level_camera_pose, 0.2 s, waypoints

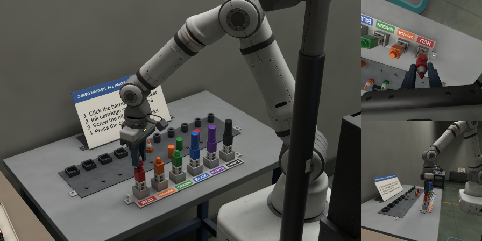R -128 906 1364, 0 100 1, -49 0 -87, 23. Base. Camera 1036, 0 49 87, 100 1 0
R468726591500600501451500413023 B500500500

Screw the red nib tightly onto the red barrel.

R468730591500600501451500413017
